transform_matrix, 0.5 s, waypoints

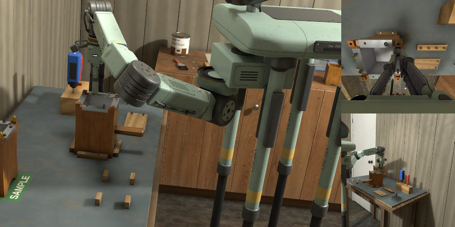R 580 -159 208, 0 0 -100, -26 -97 0, 8. Base. Camera 743 1423 816, -24 -89 -39, -97 21 10
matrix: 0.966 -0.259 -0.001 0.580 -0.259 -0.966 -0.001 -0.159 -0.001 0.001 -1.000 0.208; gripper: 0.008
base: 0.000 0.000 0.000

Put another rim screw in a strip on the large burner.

matrix: 0.966 -0.259 -0.002 0.580 -0.259 -0.966 -0.002 -0.159 -0.001 0.002 -1.000 0.208; gripper: 0.021
